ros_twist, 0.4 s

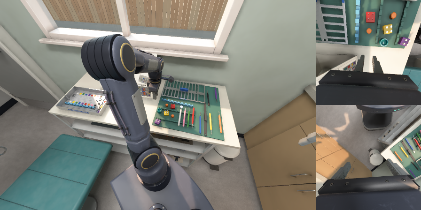R 413 -167 309, 0 0 -100, 0 100 0, 110. L 311 453 95, -1 0 -100, -80 -60 0, 24. Base. Head 52 52. Camera 18 60 621, 39 49 -78, 78 -62 0

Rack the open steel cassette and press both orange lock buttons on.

right_twist: {linear: {x: 0.000, y: -0.001, z: 0.000}, angular: {x: 0.00, y: 0.00, z: 0.00}}
right_gripper: {position: 0.110}
left_twist: {linear: {x: 0.227, y: -0.169, z: -0.018}, angular: {x: 0.01, y: 0.01, z: -0.04}}
left_gripper: {position: 0.024}
cmd_vel: {linear: {x: 0.000, y: 0.000}, angular: {z: 0.000}}
head: {pan: 0.00, tilt: 0.00}
